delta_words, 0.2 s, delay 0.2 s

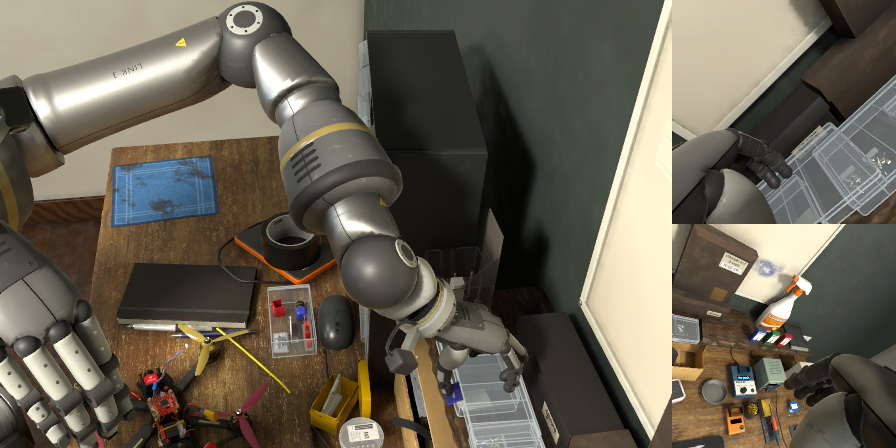R -171 390 321, 0 100 0, 80 0 -60, 81, tips 13 -10 103, 18 89 104, 3 90 105, -11 90 102, -24 88 86. L 157 681 549, 10 100 1, -99 10 -9, 53, tips 13 -6 105, 20 -72 106, 5 -71 105, -8 -34 55, -18 -33 50. Camera 733, 0 64 77, 100 0 0

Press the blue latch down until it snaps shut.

R right 1 L left 2 down 12 tipaway 1 tipright 10 open 1t500500500i500499500m500498501r500500499l500500500
